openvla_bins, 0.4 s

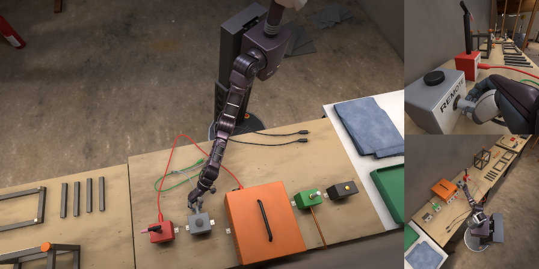R -25 364 1178, 16 91 38, -98 20 -6, 11, tips 14 28 104, 19 50 105, 5 51 105, -8 36 47, -18 35 43. Base. Camera 2123, -3 -44 -90

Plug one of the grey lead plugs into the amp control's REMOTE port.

132 133 127 128 128 128 0 128 128 128 128 128 128 128 128 128 128 128 128 128 128 128 128 128 128
